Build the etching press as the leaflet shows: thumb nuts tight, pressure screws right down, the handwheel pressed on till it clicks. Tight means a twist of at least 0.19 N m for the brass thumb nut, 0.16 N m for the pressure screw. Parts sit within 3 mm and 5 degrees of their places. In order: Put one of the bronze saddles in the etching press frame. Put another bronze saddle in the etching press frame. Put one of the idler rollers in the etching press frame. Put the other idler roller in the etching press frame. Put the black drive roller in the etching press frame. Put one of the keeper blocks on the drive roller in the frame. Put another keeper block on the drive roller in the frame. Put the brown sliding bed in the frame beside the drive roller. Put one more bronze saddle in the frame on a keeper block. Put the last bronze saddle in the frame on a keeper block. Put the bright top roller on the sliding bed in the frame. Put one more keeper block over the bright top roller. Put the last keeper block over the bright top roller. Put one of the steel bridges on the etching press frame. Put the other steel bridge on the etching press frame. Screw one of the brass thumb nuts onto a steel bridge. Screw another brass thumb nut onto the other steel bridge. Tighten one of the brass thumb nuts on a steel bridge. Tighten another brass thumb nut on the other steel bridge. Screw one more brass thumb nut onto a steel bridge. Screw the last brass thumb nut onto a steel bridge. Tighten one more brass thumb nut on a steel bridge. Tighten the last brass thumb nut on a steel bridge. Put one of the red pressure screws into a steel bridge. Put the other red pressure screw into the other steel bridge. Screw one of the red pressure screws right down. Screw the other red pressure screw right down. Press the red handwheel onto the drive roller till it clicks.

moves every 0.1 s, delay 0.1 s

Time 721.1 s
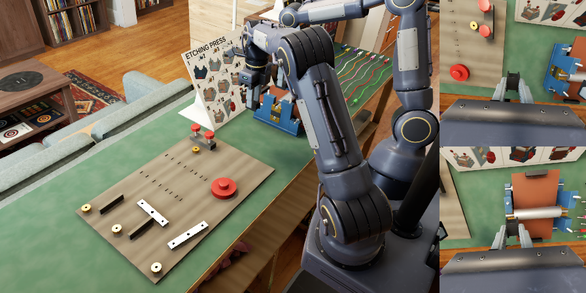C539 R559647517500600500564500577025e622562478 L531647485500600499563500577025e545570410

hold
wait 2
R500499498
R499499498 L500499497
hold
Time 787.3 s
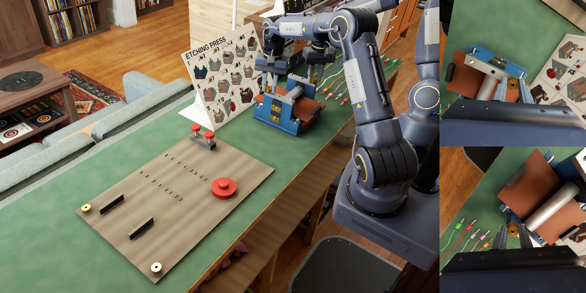C539 R593657541500600500400500506024e661564522 L548657523500600499413500550023e581574456

R500500498500559500500 L500500499500559499500
R500500498500560500500 L500500499500560499500
R500500498500560500500 L500500499500560500500
R500500498500560500500 L500500499500560500500
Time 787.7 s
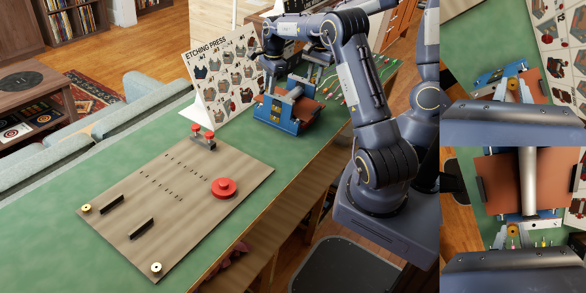C539 R593657541500600500441500581024e659562519 L548657523500600500483500599023e575575453

R500500498500560500500 L500500499500560500500
R500500498500560500500 L500500499500560499500
R500500498500559500500 L500500499500559499500
R500500498500560500500 L500500499500560500500
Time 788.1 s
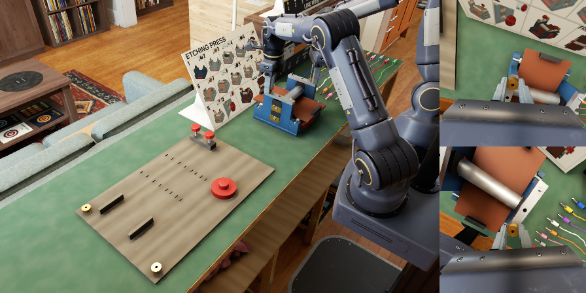C539 R593657541500600500526500597024e657561516 L548657523500600499566500575023e569576451

R500500498500559500500 L500500499501559500500
R500500498500559500500 L500500499501559500500
R500500498500559500500 L500500499500559500500
R500500498500561500500 L500500499500560500500
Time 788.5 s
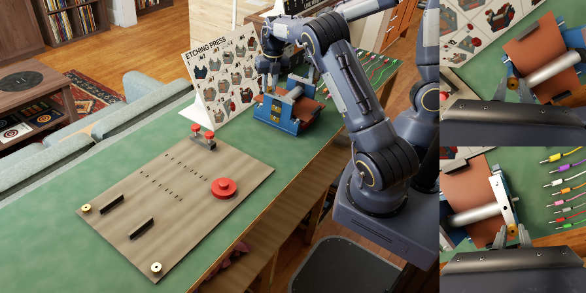C539 R593657541500600500591500542024e655560512 L548657523500600500600500497023e563578449

R500500498500559500500 L500500499500559500500
R500500498500560500500 L500500499500560500500
R500500498500559500500 L500500499500559500500
R500500498500561500500 L500500499500561500500
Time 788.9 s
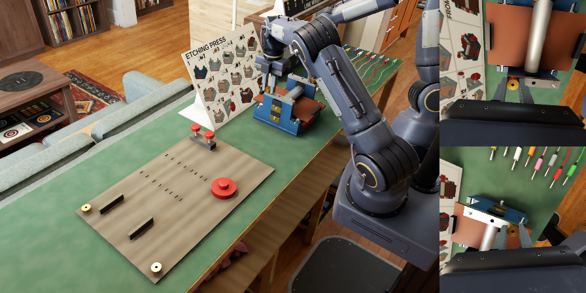C539 R593657541500600500590500456024e652558508 L548657523500600500561500421023e558580447

R500500498500559500500 L500500499500559500500
R500500498500560500500 L500500499500560500500
R500500498500560500500 L500500499500559500500
R500500498500555500500 L500500499500555500500
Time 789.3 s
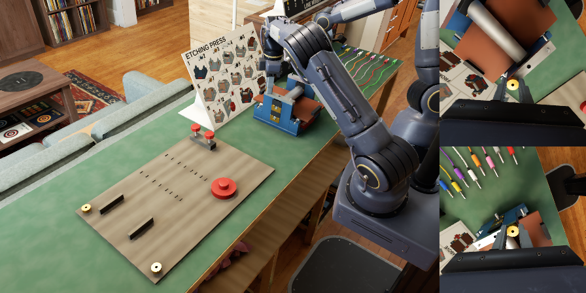C539 R593657541500600500524500403024e649558504 L548657523500600500478500402023e553583446

R500500498500536500500 L500500499500536500500e490509499
L500500499500513500500
hold
hold
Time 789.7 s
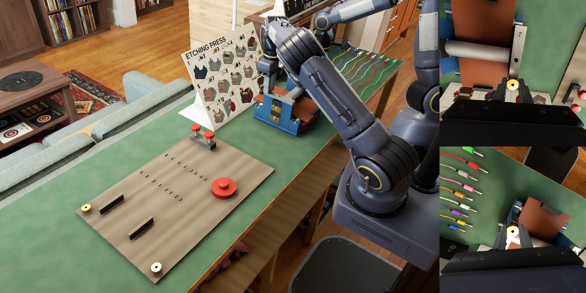C539 R593657541500600500481500402024e647557502 L548657523500600500439500421023e551585446

R500500498500500500515 L501500498500500500514
R500500498500500500507 L501500498500500500508
hold
hold
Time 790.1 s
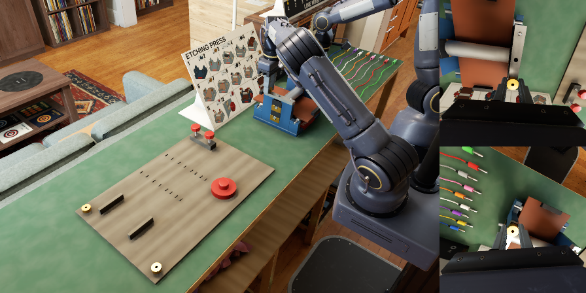C539 R593657541500600500480500402024e647557502 L548657523500600500439500421025e551585446

hold
hold
R501499500500495500500 L501499500500496500500
R500499500500475500500 L500499499500475500500
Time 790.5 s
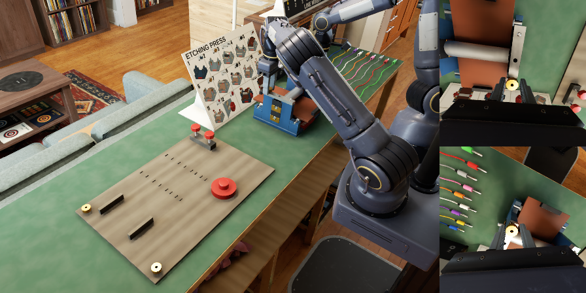C539 R593658541500600500481500402031e647558502 L548658523500600500440500420030e551585446

R500499499500453501500 L500499499500453500500
R501499499500442501500 L501499499500442500500
R501499499500440500500 L501499499500440500500
R501499499500441500500 L500499499500440500500
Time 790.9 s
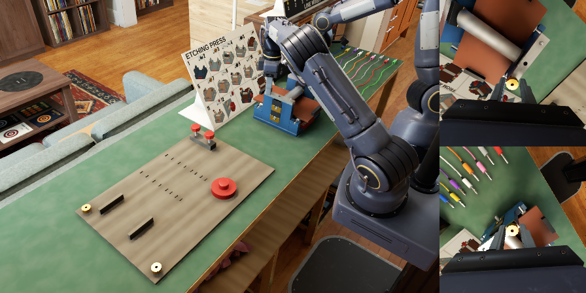C539 R593657541500600500547500412031e651558506 L548658523500600500503500400030e555582447

R501500499500440500500 L500499499500440500500
R501500499500440500500 L501499499500441501500
R500499499500440500500 L501500499500440501500
R500499499500440500500 L501500499500440500500
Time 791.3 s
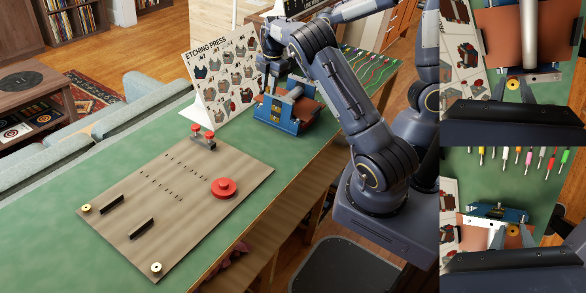C539 R593658541500600500598500481031e654559511 L548658523500600500579500439030e560579448

R501499499500441500500 L500499499500441500500
R501499499500441500500 L500499499500441500500
R501499499500441500500 L501499499500441500500
R500500499500441500500 L500499499500441500500
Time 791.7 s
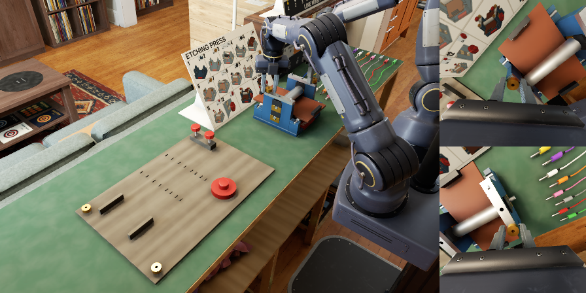C539 R593657541500600500577500564031e656560514 L548658523500600500597500523030e566577450

R500500499500441500500 L500499499500441500500
R500500499500441500500 L500499499500441500500
R500499499500441500500 L501499499500441501500
R501499499500440500500 L501499499500440501500
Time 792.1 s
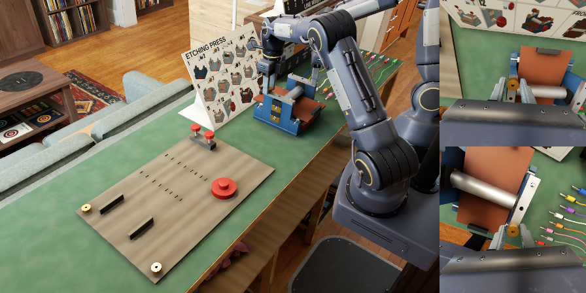C539 R593658541500600500500500600031e658562518 L548658523500600500545500590030e572575452

R501499499500441500500 L501500498500441500500
R500499499500440500500 L500500498501440500500
R500499499500440500500 L500500499500441500500
R500500499500440500500 L500499499500440500500
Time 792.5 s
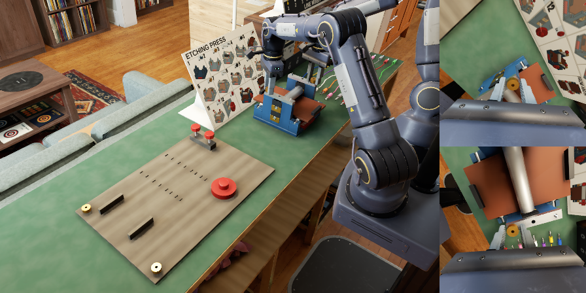C539 R593657541500600500423501564031e660563521 L548658523500600500459500591030e578574455

R500500499500440501500 L501499499500440500500
R500499499500440501500 L500499499500440501500
R501499498500444500470 L500499498500444500470
R501499498500464500500 L501499499500464500500
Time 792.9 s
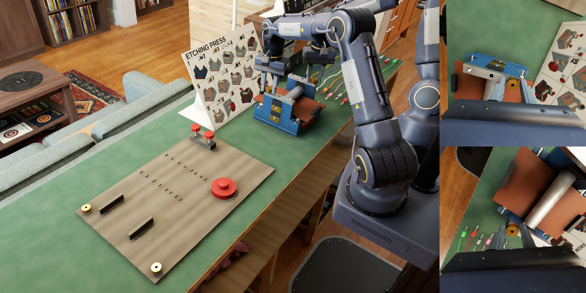C539 R593657541500600500402500481031e661565524 L548658523500600500404500526030e584575458

hold
hold
L500499498501500500500
hold
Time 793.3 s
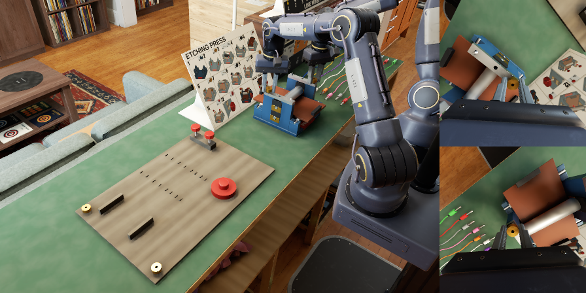C539 R593657541500600500408500461024e662565525 L548658523500600500400500506023e585575458

R500499499501504500500 L500499498500504500500
R500499499500523500500 L500500498500524500500
R500499499500544500500 L500500498500544500500
R500499499500555500500 L500500498500554500500
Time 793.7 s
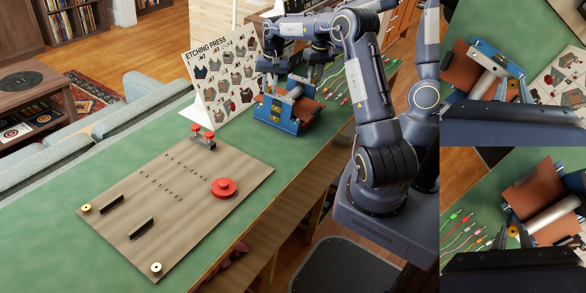C539 R593657541500600500401500484024e661564523 L548658523500600500405500530023e583575457

R500499499501555500500 L500500498500555500500
R500499499501556500500 L500500498500556500500
R500499499500557500500 L500500498500557500500
R500500499500556500500 L500500498500556500500
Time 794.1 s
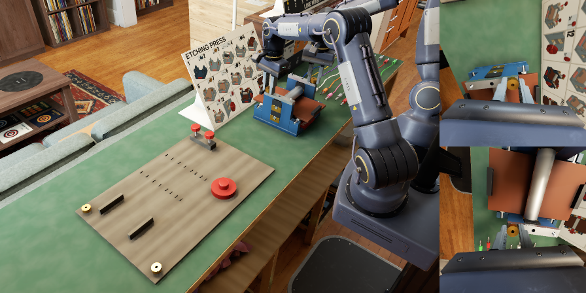C539 R593658541500600500421500562024e659563520 L548658523500600500456500590023e577574454

R500500499500556500500 L500500498500557500500
R500500498500555500500 L500500499500556500500
R500500498500557500500 L500500499500557500500
R500500498500558500500 L500500499500557500500
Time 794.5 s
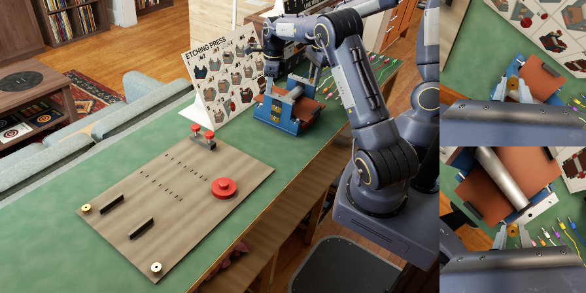C539 R593658541500600500492500600024e658561517 L548658523500600500538500593023e571575451

R500500498500557500500 L500500499500556500500
R500500498500557500500 L500500499500556500500
R500500498500557500500 L500500499500557500500
R500500498500557500500 L500500499500557500500
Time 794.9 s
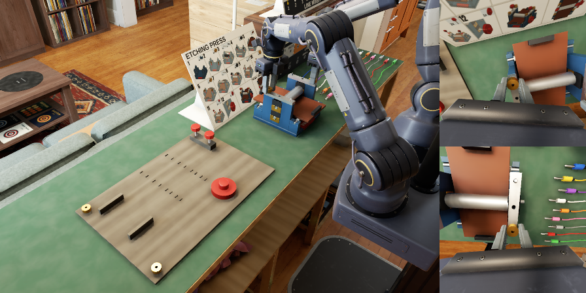C539 R593658541500600500569500572024e656560514 L548658523500600500594500535023e565577449

R500500498500556500500 L500500499500556500500
R500500498500557500500 L500500499500557500500
R500500498500556500500 L500500499500556500500
R500500498500556500500 L500500499500556500500
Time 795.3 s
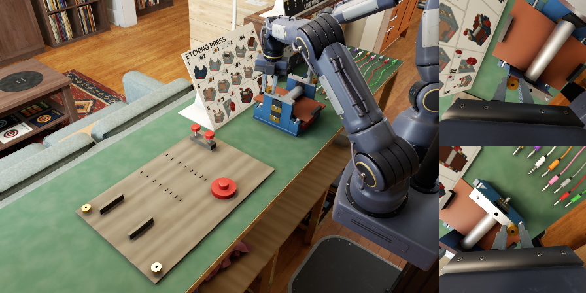C539 R593658541500600500600500497024e653559510 L548658523500600500589500454023e560579448

R500500498500556500500 L500500499500557500500
R500500498500557500500 L500500499500557500500
R500500498500554500500 L500500499500554500500
R500500499500534500500 L500500499500534500500
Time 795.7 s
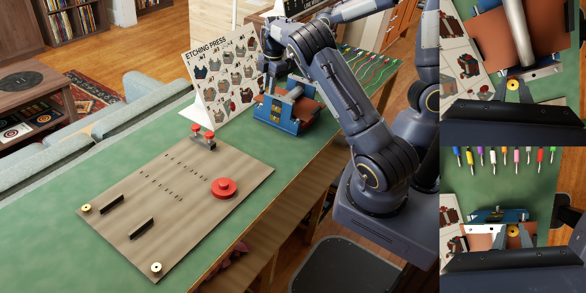C539 R593658541500600500565500424023e650558507 L548658523500600500526500403024e556582447

L501500499500513500500
hold
R501500499500501500500
hold
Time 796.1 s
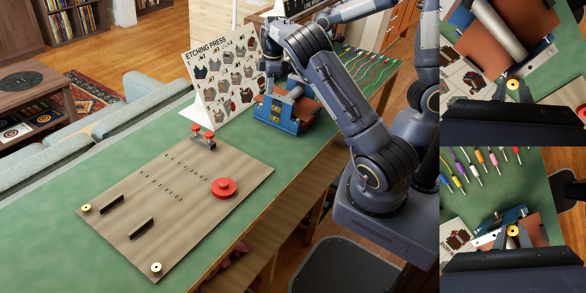C539 R592658541500600500550500413022e650558506 L548658523500600500506500400024e555582446

hold
R501500499500512500500 L501500499500512500500
R501500499500522500500 L501500499500521500500
R501500499500518500500 L501500498500517500500
hold
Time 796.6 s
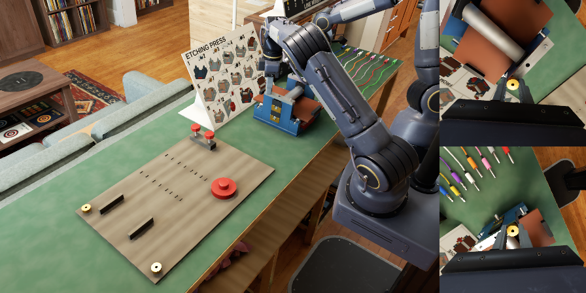C539 R592658541500600500533500405023e649558505 L548658523500600500486500401023e554583446

hold
L500500499500511500500
L500500499500521500500
L500500499500515500500
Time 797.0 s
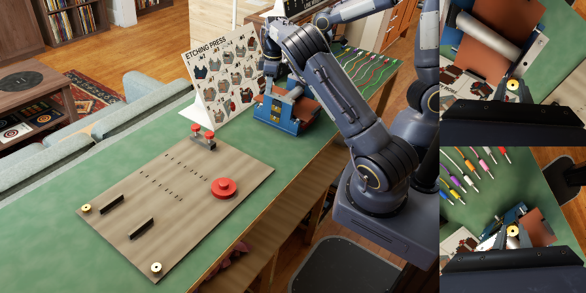C539 R592658541500600500532500405023e649558505 L548658523500600500471500404022e553583446

L501500498500507500500
hold
hold
R501500499500501500514 L501500498500502500514
R501499499500501500509 L501500498500501500509
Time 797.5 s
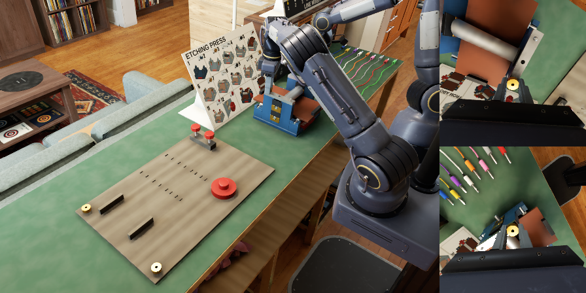C539 R592658541500600500531500405023e649558505 L548658523500600500466500406022e553584446

hold
hold
L500499499500501500500
hold
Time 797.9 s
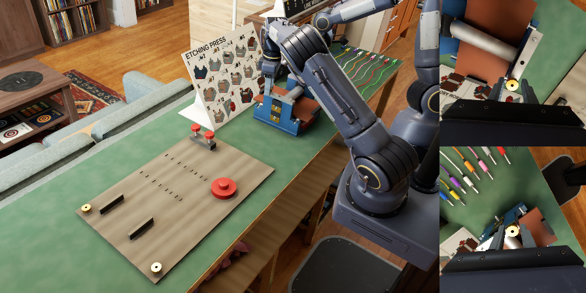C539 R593658541500600500531500405032e649558505 L548658523500600500465500406032e553584446

R500498499 L501497500
R500490497500498500500 L500489499500498500500
R499482494500494500507 L498482498500495500507
R495484485500481500500 L492485495501483500500
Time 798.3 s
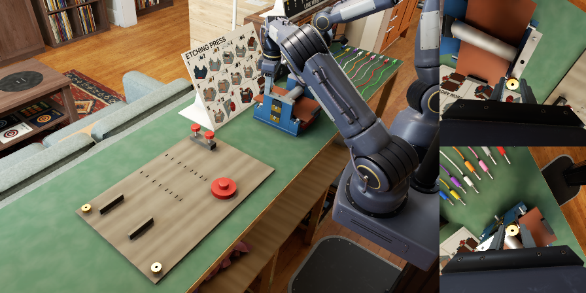C539 R592655540500600500533500406032e651557504 L547655523500600500467500406031e554583445

R490493475500469500500 L487493493501471500500
R488497470500463500500 L483498492501464501500e498498495
R488497469500461500500 L482497492501462501500
R489497469500460500500 L482497492501462500500
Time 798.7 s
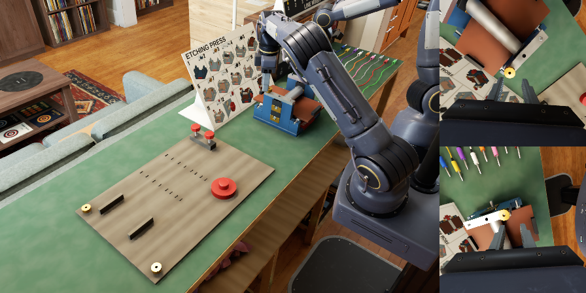C539 R588652530500600500571500430037e653557503 L542652520499600501509501400038e553581443

R489497470500460500500 L483497492501462500500
R489497470500461500500 L484498492501462500500
R488497470500461500500 L483497492501462500500
R488497469499461500500 L483497492502462500500
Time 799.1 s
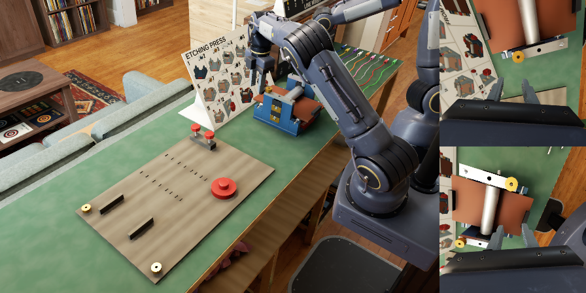C539 R583651517500600500598500482039e651557503 L534651517499600502562502421038e554579441

R488498470499461500500 L483497492502462500500
R489498470500461500500 L483497492501463500500
R489497469500460500500 L482497492501462500500
R489497470500461500500 L483498492502462500500
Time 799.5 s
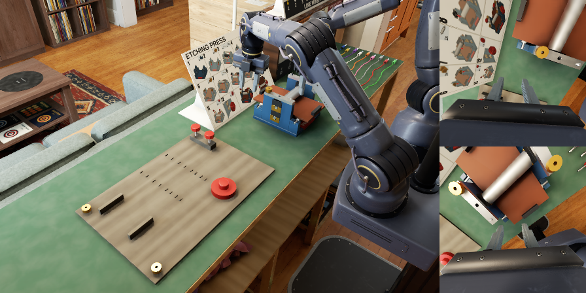C539 R578650505500600500592500540039e648557502 L526650514497600503594503467038e555578440

R489497471499463500500 L483497493502463500500
R491497476499468501500 L483497492502463499500
R494498482500476501500 L484498492502463499500
R497499490500487500500 L483498492502462500500
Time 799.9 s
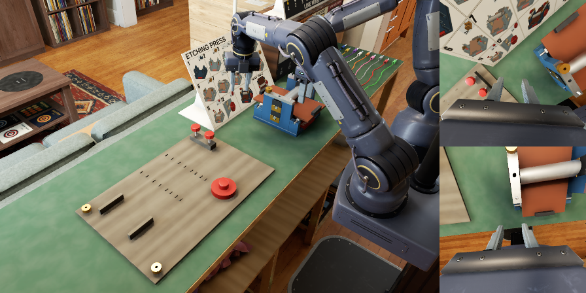C539 R573649494500600500560500580039e644558502 L518650511497600504597502522038e555577439

L484497493502463500500
L487498494502470499500
L490498495502477499500
L495499497501487500500
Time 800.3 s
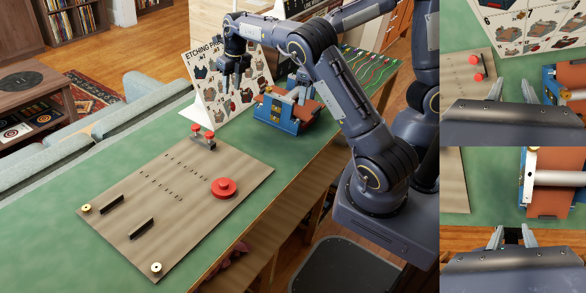C539 R573649492500600500554500584039e644559502 L512649508496600505575500566038e555577439

L499499499
hold
L501499499
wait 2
L502499500
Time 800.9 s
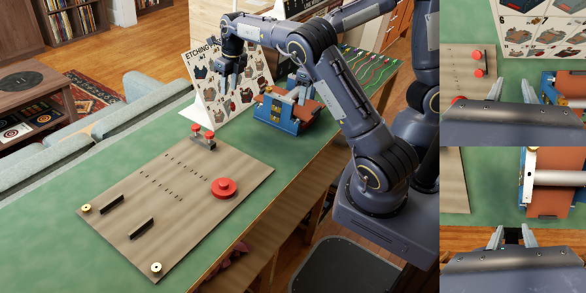C539 R573649492500600500555500584039e644559502 L511649508495600505570500571038e555577439

R502500500 L502499501
hold
hold
hold
hold
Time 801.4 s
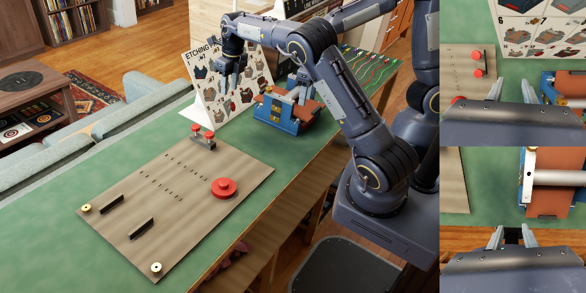C539 R573649492500600500555500584039e644558502 L511649508495600505570500571038e555577440

B500504500
B500511500
B500519500
B500526500
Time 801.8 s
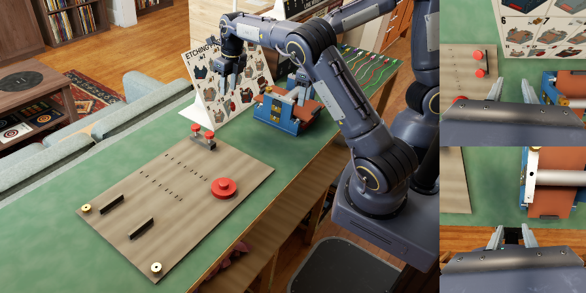C539 R570649489500600500555500584039e641558499 L509649505495600505570500571038e553577436

B500534500
B500541500
B500547499
B500553499
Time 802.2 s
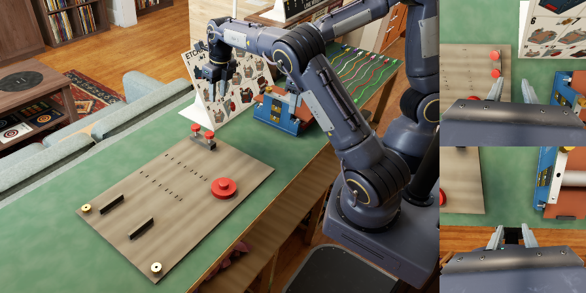C539 R560649476500600500555500584039e630558486 L498649492495600505570500571038e542577424

B500558500
B500563500
B500566500
B499569500
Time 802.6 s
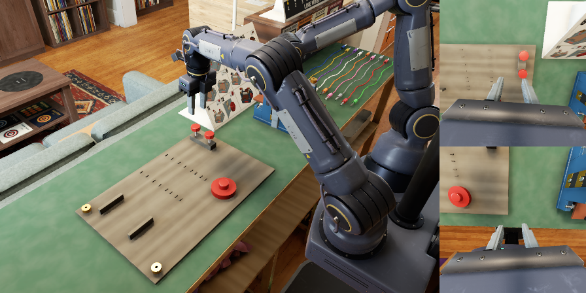C539 R542649456500600500555500584039e613558465 L480649472495600505570500571038e524577403

B499570500
B500572500
B500572500
B500572499
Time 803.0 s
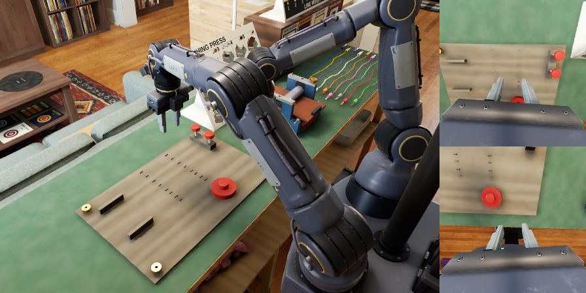C539 R523649433500600500555500584039e594558442 L461649449495600505570500571038e505577380

B500572499
B500568500
B500565500
B500561500
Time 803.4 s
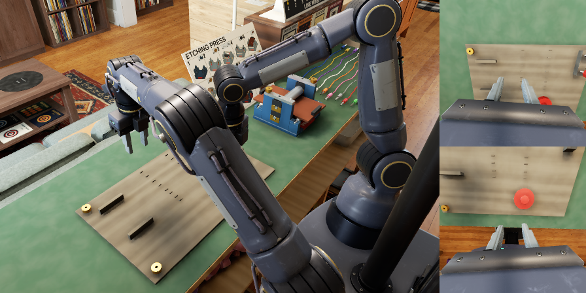C539 R503649410500600500555500584039e575558420 L442649426495600505570500571038e486577358

B500555500
B499550500
B500545500
B500537500
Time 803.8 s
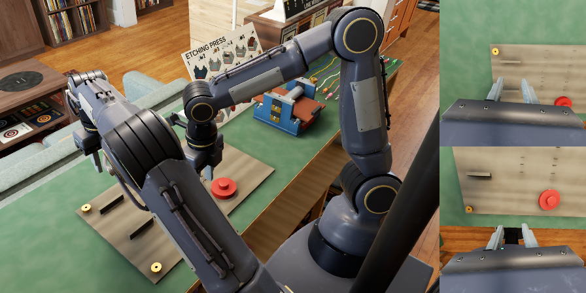C539 R489649393500600500555500584039e561558403 L427649409495600505570500571038e472577341

B500531500
B500523500
R502499500 B500515500
B500507500
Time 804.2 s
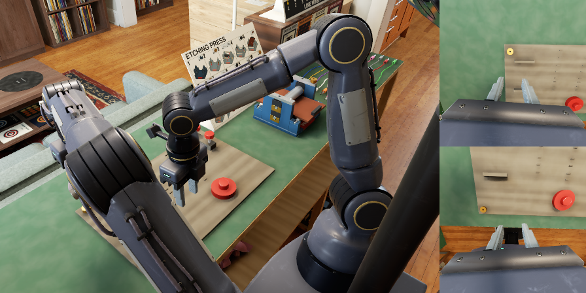C539 R482649385500600500555500584039e554558395 L421649401495600505570500571038e465577333

hold
hold
hold
hold
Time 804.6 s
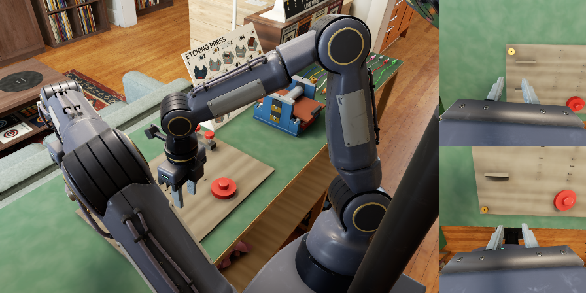C539 R482649385500600500555500584039e553558395 L421649401495600505571500571038e465577333

L495509504
L489521509500501500500
L482533513500502500500
L479538515
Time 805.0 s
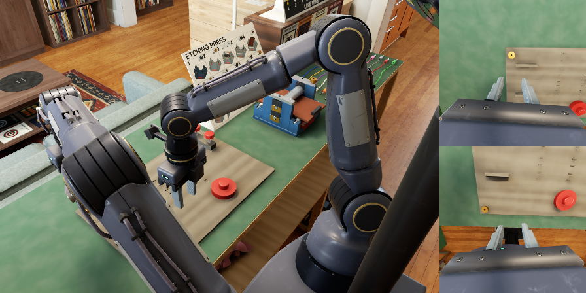C539 R482649385500600500555500584039e553559395 L416657405495600505571500570038e461584337

L482542514500502500500
L486543511
L492536506
L497528502
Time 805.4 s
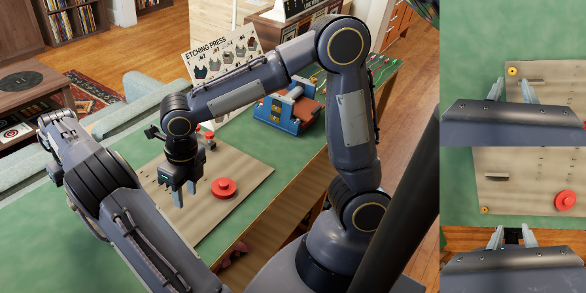C539 R482649385500600500555500584039e553558395 L409675410496600505573500569038e456597345

L499515500
hold
hold
hold
L501507499500501501496
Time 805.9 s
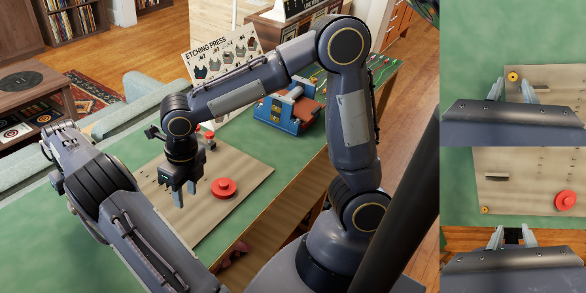C539 R482649385500600500555500584039e553558395 L409679410496600505573500569038e455598345

L501514499500502500500
L501516499500502500500
L501515500501501500506
L501513500
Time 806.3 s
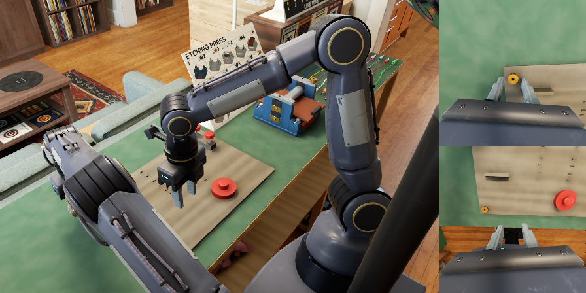C539 R482649385500600500555500584039e553558395 L409684410495600505574500567034e454601346

L500512500500500500500
hold
L501502499
L501499499
